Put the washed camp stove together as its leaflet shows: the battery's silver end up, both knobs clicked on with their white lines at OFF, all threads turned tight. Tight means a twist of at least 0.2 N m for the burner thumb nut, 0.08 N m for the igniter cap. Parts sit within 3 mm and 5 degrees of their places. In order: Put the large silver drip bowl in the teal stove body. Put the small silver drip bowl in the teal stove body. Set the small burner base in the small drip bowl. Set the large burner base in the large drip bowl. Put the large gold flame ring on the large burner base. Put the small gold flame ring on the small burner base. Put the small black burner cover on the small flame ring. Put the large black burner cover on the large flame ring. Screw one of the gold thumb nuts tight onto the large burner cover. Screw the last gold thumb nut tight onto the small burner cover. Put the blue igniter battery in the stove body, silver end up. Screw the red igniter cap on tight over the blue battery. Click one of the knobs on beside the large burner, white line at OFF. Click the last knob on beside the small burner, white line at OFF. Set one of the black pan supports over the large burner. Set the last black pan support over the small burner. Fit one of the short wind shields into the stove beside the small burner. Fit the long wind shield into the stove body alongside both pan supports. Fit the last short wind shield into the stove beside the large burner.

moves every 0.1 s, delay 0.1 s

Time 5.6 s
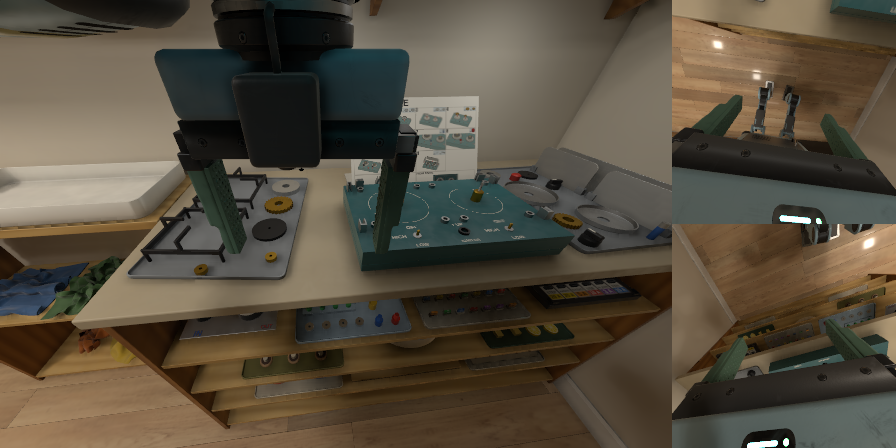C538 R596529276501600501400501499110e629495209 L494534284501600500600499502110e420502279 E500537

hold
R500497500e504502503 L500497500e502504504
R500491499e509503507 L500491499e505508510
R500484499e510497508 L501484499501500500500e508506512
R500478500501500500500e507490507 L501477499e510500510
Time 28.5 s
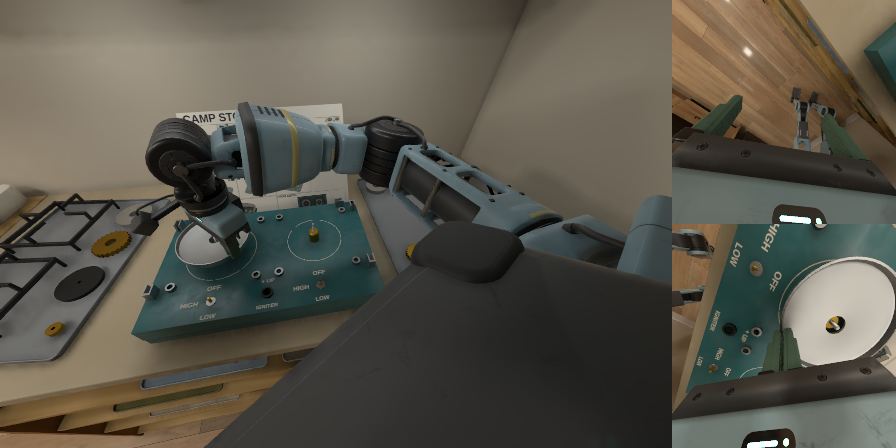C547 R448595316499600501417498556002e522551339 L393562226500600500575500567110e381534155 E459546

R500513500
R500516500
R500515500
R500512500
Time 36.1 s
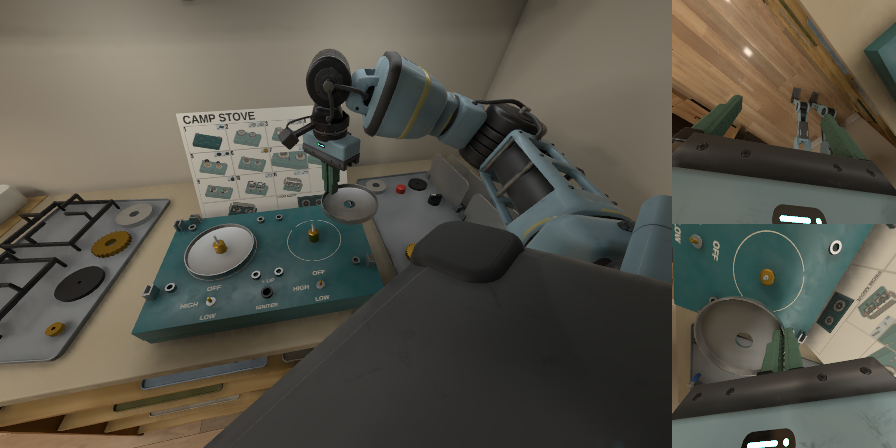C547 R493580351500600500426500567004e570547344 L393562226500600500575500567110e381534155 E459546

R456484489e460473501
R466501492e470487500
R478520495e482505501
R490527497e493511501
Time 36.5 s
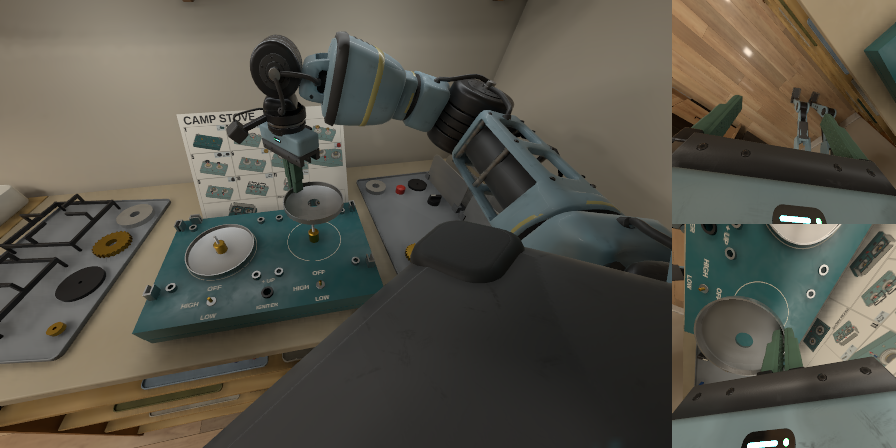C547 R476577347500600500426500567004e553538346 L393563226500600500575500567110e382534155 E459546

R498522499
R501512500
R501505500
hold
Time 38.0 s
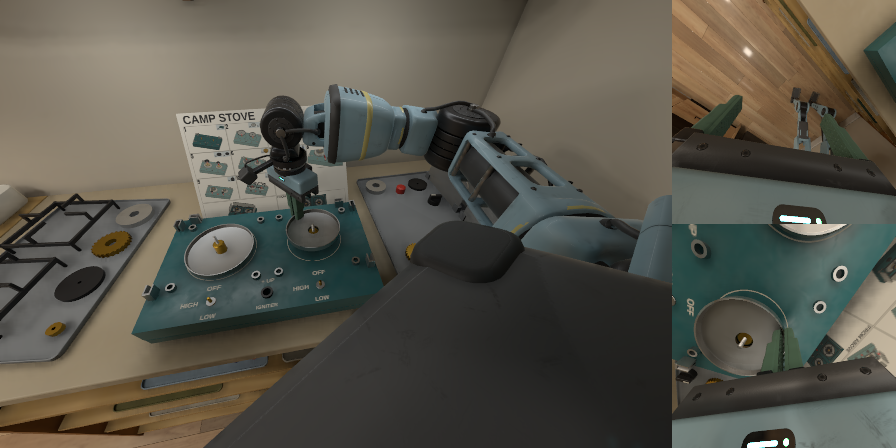C547 R475597347499600499426500567004e553548346 L393562226500600500575500567110e381534155 E459546

R500515500
R500511500
R500506500
hold
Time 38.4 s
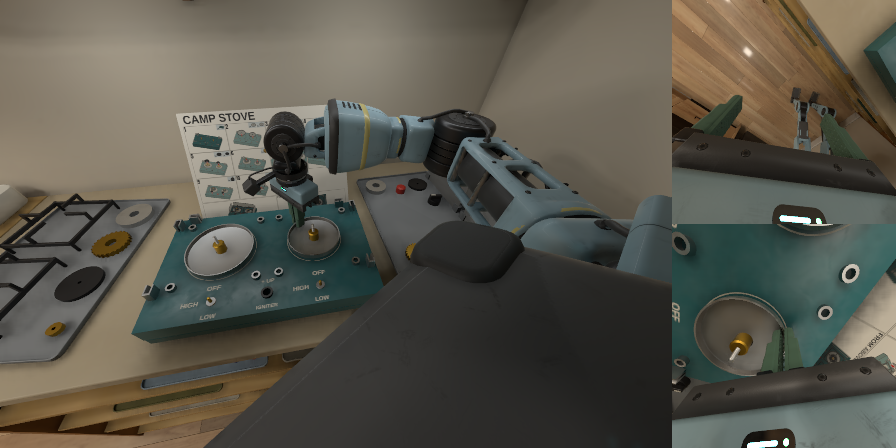C547 R475603347500600499426500567004e553550346 L393562226500600500575500567110e381534155 E459546

hold
hold
R500502500499500500517
hold
hold
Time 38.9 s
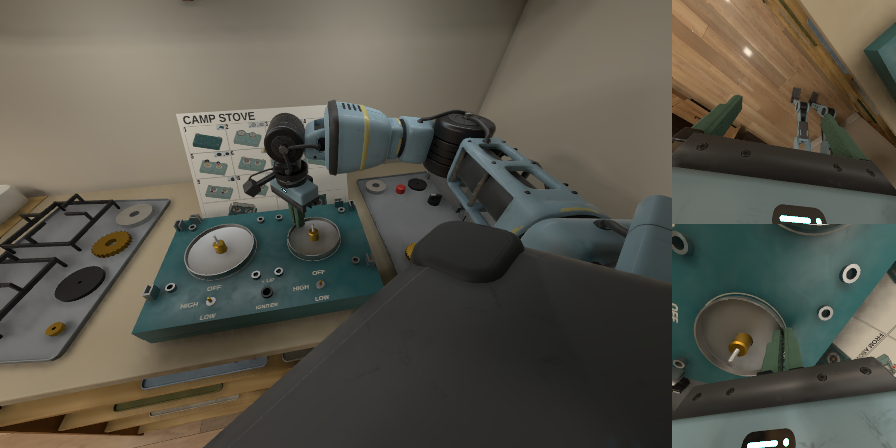C547 R475603347499600499426500567007e553551346 L393562226500600500575500567110e381534155 E459546

hold
hold
hold
R500487500
R501474500500500500540
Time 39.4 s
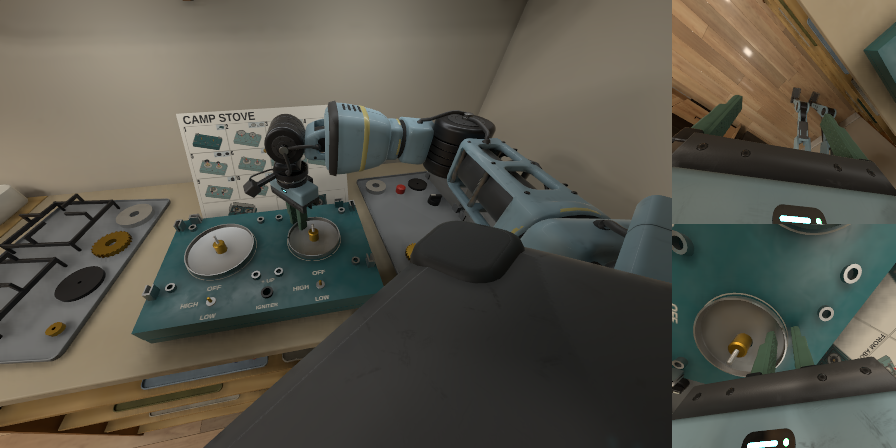C547 R475603347500600499426501567021e553551346 L393562226500600500575500567110e381534155 E459546

R504462502500500500540
R509459505500500499540
R522471514500499500540
R536487523500498500529e533492498
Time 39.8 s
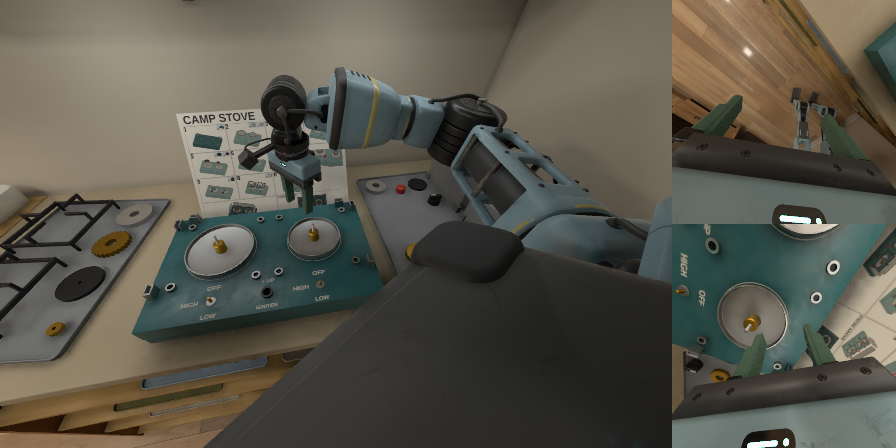C547 R478587349500600499425500567060e555545346 L393562226500600500575500567110e381534155 E459546

R542495528500498500500
R541496529501497500500
R540496530
R539496532500498500500
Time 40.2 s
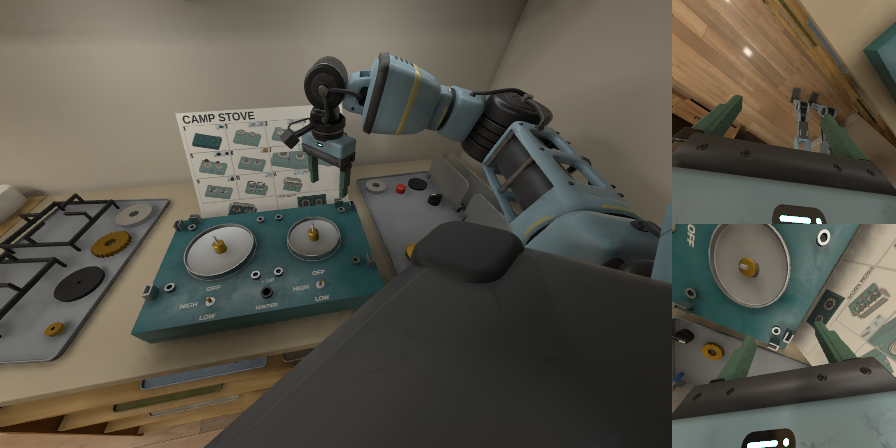C547 R496584361500600500423500564082e569543345 L393562226500600500575500567110e381534155 E459546

R537497534500497500500
R536499536
R533501537501498500500
R531504539501497500500e508498497
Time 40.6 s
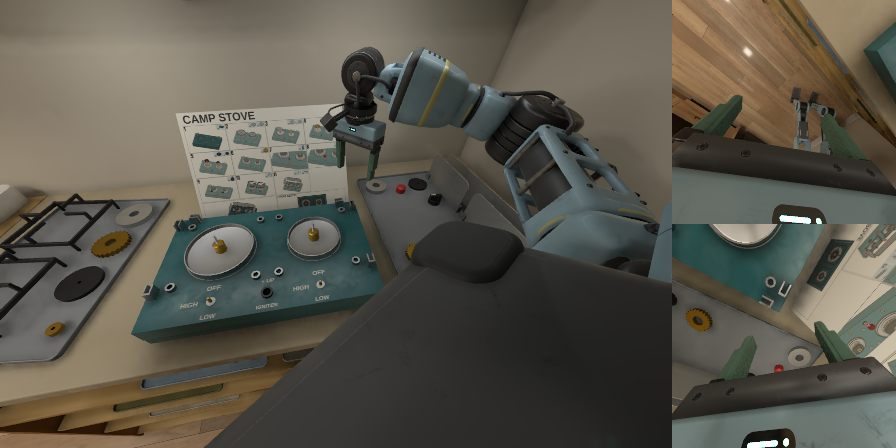C547 R513583376500600499421500561082e580543342 L393562226500600500575500567110e381534155 E459546

R529509540
R527513541501498500500
R525517541501498500500
R522516539501498500500
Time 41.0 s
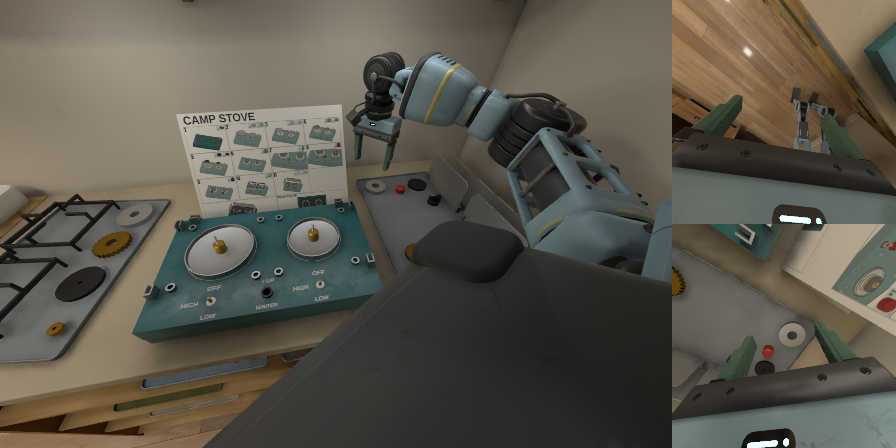C547 R525588395500600499419500558082e581544342 L393563226500600500575500567110e381534155 E459546

R517513530
R512510522501499499500
R505505512
hold
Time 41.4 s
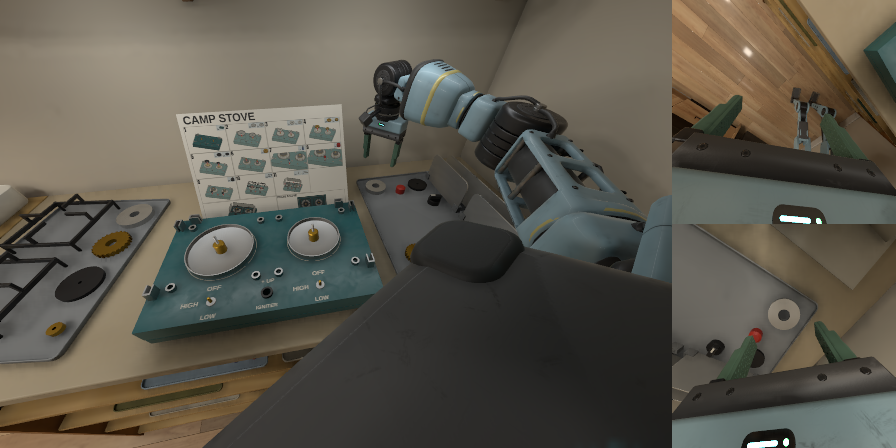C547 R532594406500600499417501556082e577546343 L393563226500600500575500567110e381534155 E459546

hold
hold
hold
R500510500
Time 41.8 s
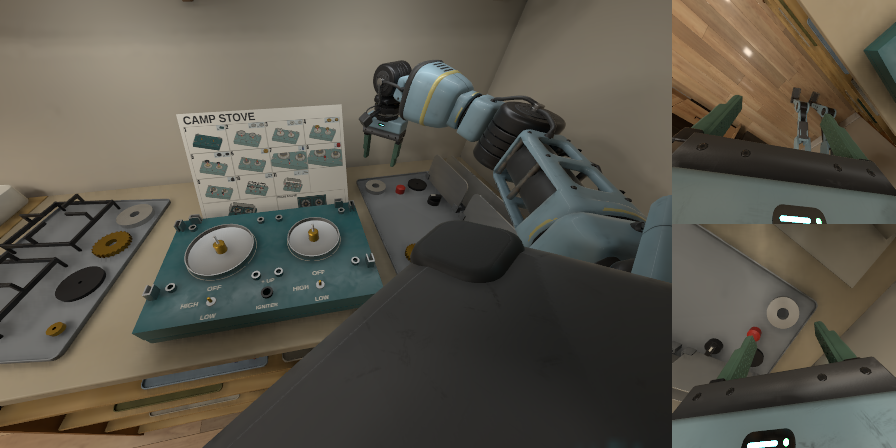C547 R532594407500600500417501556082e576546343 L393563226500600500575500567110e381534155 E459546

R500520500
R501526500
R501527500500500501500
R501528499
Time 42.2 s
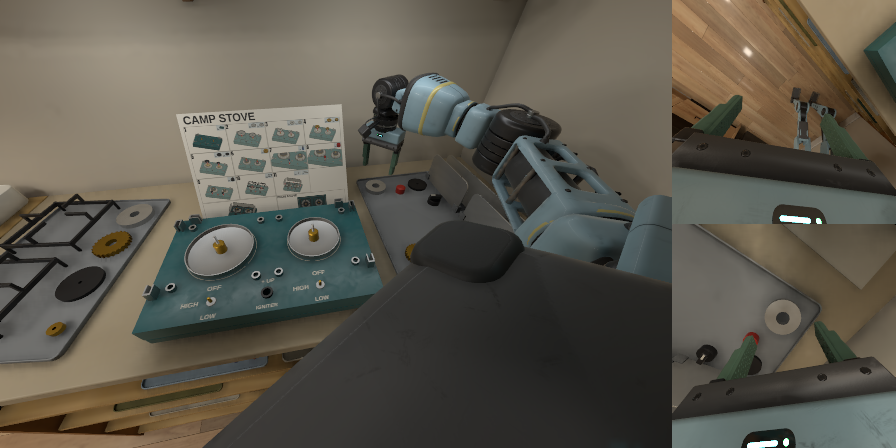C547 R532602407500600500417500556082e576549343 L393563226500600500575500567110e381534155 E459546

R501528499
R501527500
R501524500
R500519500501500500500
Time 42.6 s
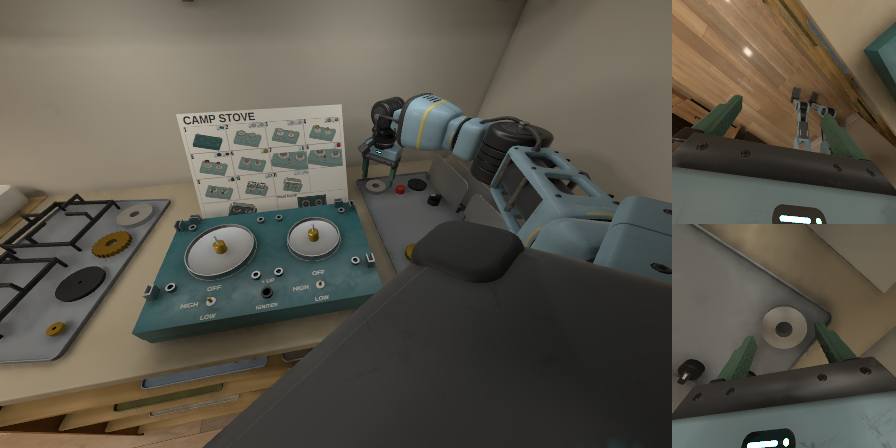C547 R533615406500600500417500556082e577553343 L393563226500600500575500567110e381534155 E459546

R500514500
R500507500
hold
hold
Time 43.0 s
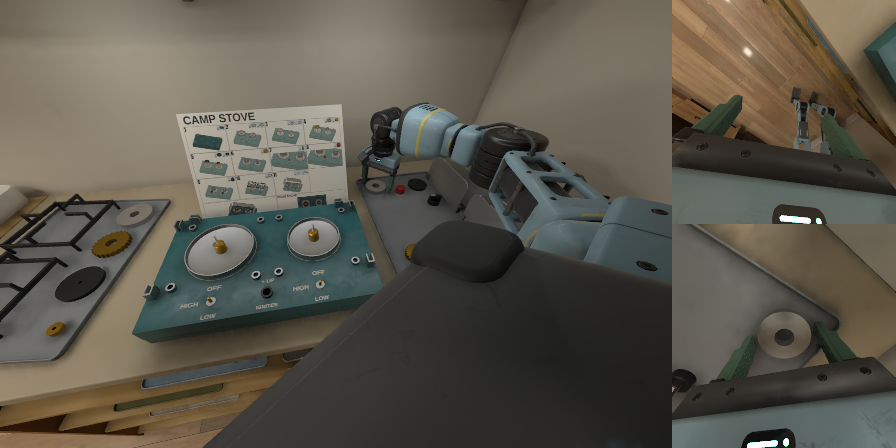C547 R533620406500600500417500556082e577556343 L393563226500600500575500567110e381534155 E459546

R500499500500500500469
hold
R500500500
hold
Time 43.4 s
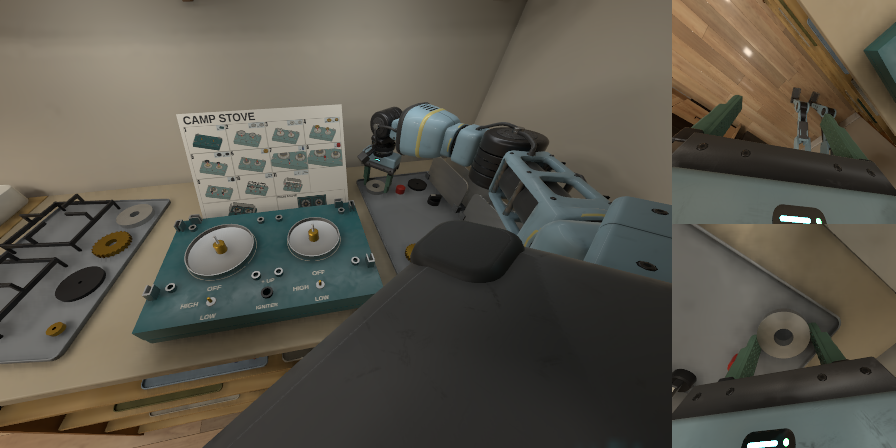C547 R533619406500600500417500556066e577555343 L393563226500600500575500567110e381534155 E459546

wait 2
R500493500
R500484500
R500473500
R500465499
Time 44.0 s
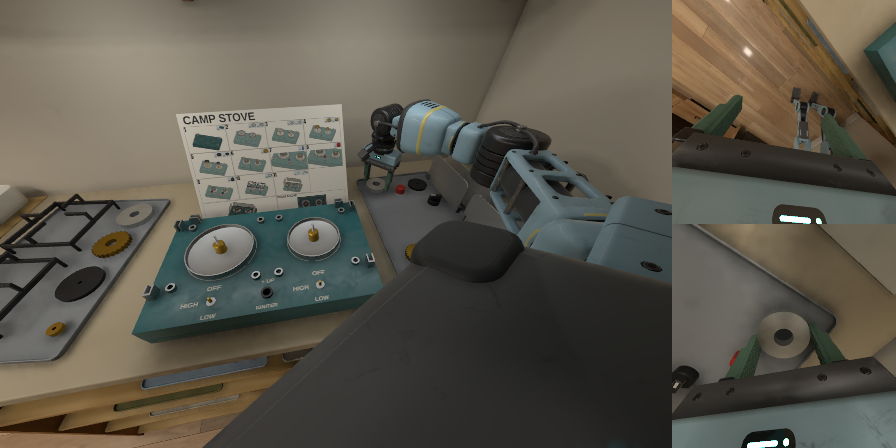C547 R533616406500600500417500556066e577554343 L393563226500600500575500567110e381534155 E459546

R498460498e502483501
R496461494e503483500
R488467481
R479474469499500500500
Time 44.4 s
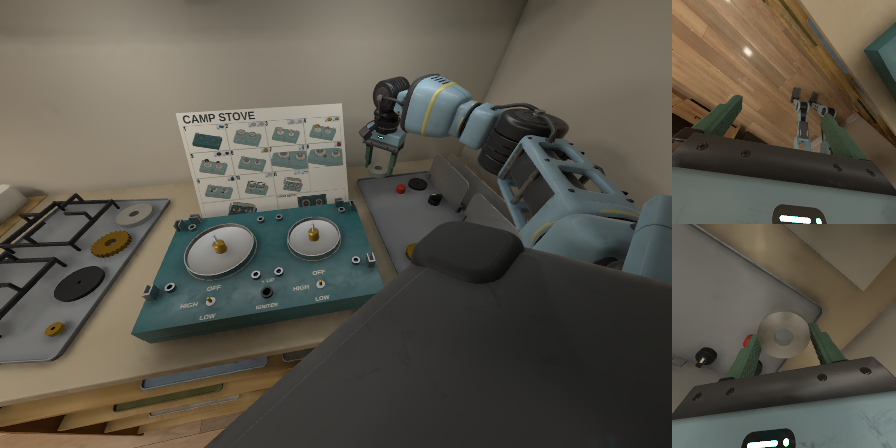C547 R532600405500600501418500557066e579547342 L393562226500600500575500567110e381534155 E459546

R475481462
R473483460
R472485459
R472488459
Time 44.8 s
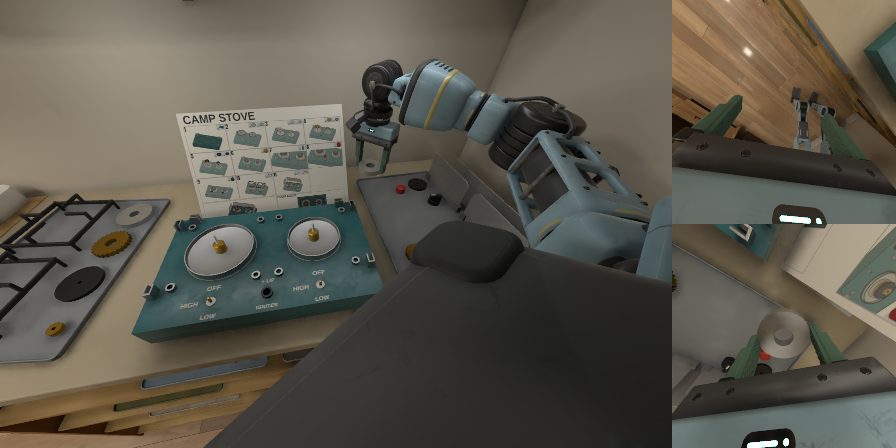C547 R522590390500600501418499557066e582545341 L393562226500600500575500567110e381534155 E459546

R471492458499500500500
R471496458e491496503
R471497457
R471496458499500500500
